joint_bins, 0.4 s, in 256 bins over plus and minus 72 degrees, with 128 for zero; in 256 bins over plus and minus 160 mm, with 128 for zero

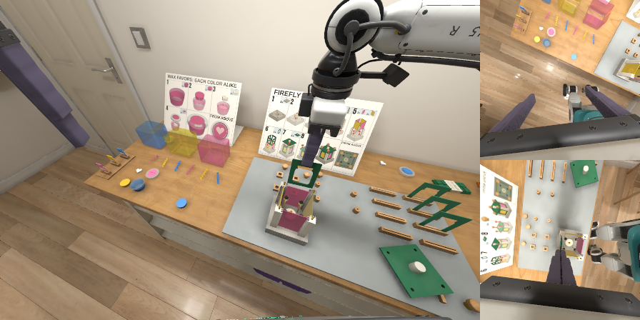R joints 118 39 -104 104 -68 93 -6, 423 -182 258, -3 -6 -100, -93 38 0, 1. L joints 156 57 -118 108 -49 108 -121, 331 290 403, 0 0 -100, 18 -98 0, 128. Torso joints 372. Base. Camera 151 -3 542, 70 -3 -72, -4 -100 0

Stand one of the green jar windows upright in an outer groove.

127 128 127 129 126 127 128 0 128 128 128 128 128 128 128 255 128 128 128 128
